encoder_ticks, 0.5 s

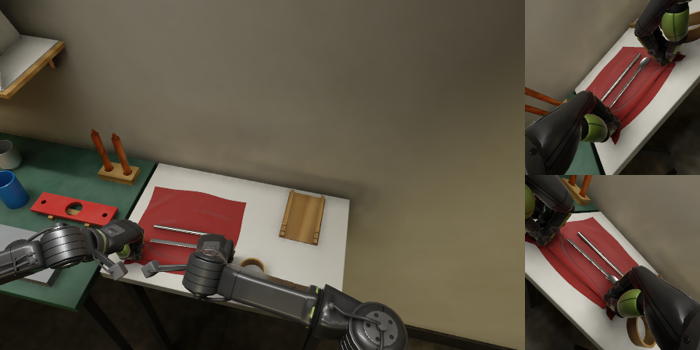R joints 87 11 -87 100 -129 82 -105, 485 75 871, 2 0 -100, 96 27 2, 0, tips 14 44 124, 22 51 126, 3 49 126, -13 47 122, -28 49 109. L joints 80 70 -80 123 62 -64 44, 465 251 872, 2 0 -100, -97 24 -2, 0, tips 13 -47 122, 21 -45 124, 3 -50 127, -13 -47 121, -28 -49 109. Torso joints 312. Base. Camera 127 -118 1666, 63 14 -76, 26 -97 3
3037,2175,1053,3182,578,2978,851,0,14,44,124,22,51,126,3,49,126,-13,47,122,-28,49,109,2962,2840,1142,3442,2753,1323,2546,0,13,-47,122,21,-45,124,3,-50,127,-13,-47,121,-28,-49,109,312,0,0,2048

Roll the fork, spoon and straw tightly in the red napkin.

3038,2178,1050,3254,572,3020,908,0,21,82,100,18,26,113,5,36,119,-13,47,122,-28,49,109,2952,2883,1149,3512,2743,1315,2575,0,20,-81,101,18,-26,114,5,-35,118,-13,-47,121,-28,-49,109,312,0,0,2048
